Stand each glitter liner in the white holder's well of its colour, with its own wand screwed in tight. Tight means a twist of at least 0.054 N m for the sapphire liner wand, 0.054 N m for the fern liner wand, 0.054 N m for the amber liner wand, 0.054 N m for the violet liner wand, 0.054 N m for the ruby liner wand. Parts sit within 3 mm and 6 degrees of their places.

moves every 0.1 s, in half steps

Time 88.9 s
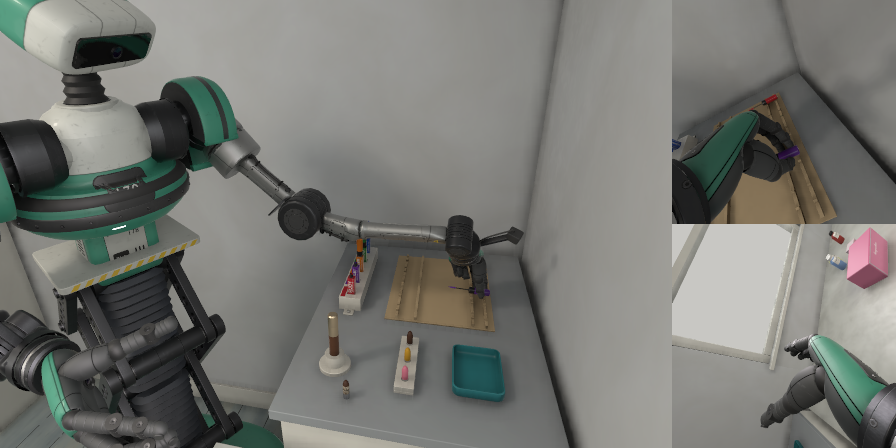C525 R455576332597482515520531407096t515488623i521606624m504606625r487607622l472604602e345616397 L580641462525597494477500403011t515467625i524442626m506442625r490460558l479461553e481592467

L487482504496494476500r500499498l500499498
L477476506495492468500
L457466510493490459500t502486496i498507498r500499499
L436458515491488451500t502485495i498508497m500507497l500499499e402576543
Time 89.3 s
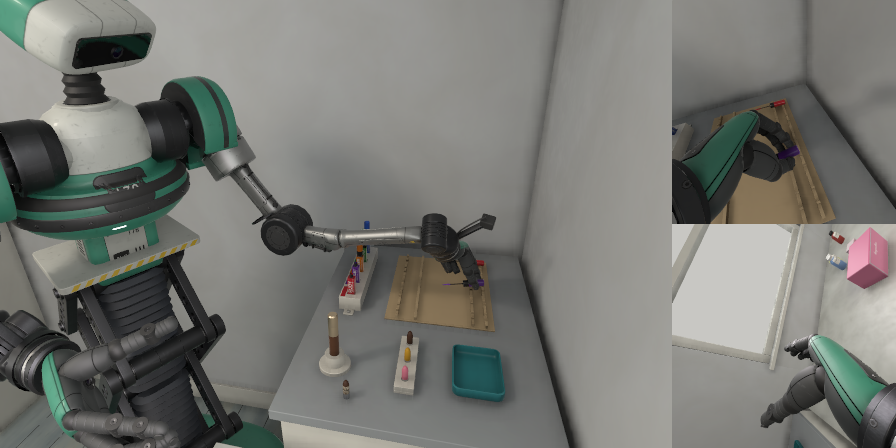C525 R455576332597482515520531407096t515488623i521606624m504606625r487607622l472604602e345616397 L574635463548587492483501401011t515467624i524441626m506441625r490459557l478460552e470603471

L413452523492488444500t502483495i498509497r499499499e391574572
L397450528492490443500t502482494i499510496m500508497r499499499l500499499e395558610
L385452530492492444500e402536635
L381456529495496446500r500499499l500499500e398518623
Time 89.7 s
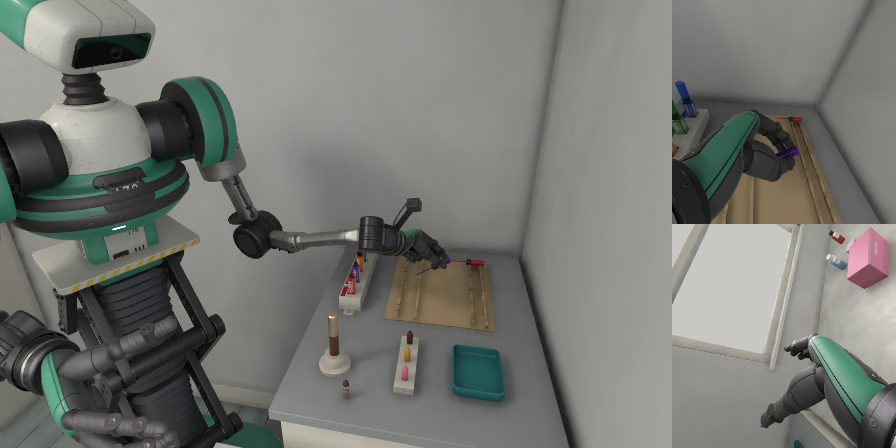C525 R455576332597482515520531407096t515488623i521606624m504606625r487607622l472604602e345616397 L554623469578562492489501401010t515467624i524442625m507442625r490458556l478459551e449615491

L379460529495498446500e391504608
L379464529495500446500e390490602
L380468531494504444500e392476600
L380472533494506442500e394462593
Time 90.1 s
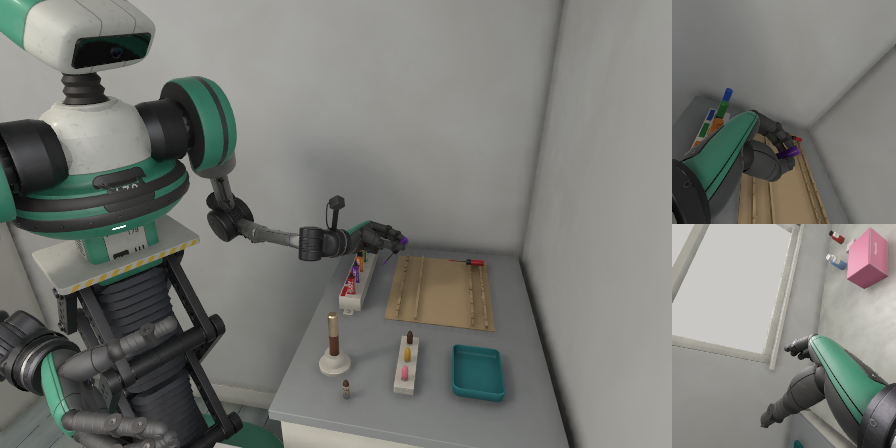C525 R455576332597482515520531407096t515488623i521606624m504606625r487607622l472604602e345616397 L531615475595528489488501401010t515467624i524442625m507441625r490457556l478458551e428613512

L390478531492508443500e411452582
L403484527492510444500e435450570
L422492520493510448500e461458556
L442500514492510455500
